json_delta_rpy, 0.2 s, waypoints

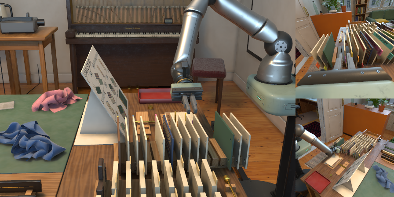R 475 359 125, -5 94 -34, 100 5 0, 13. Base. Camera 689 1434 575, -5 -93 -35, -100 6 1

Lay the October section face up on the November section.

{"arm": {"position": {"x": -1.0, "y": 28.8, "z": -11.4}}, "base": {"forward": 0.0, "left": 0.5, "turn_left": 0.0}}
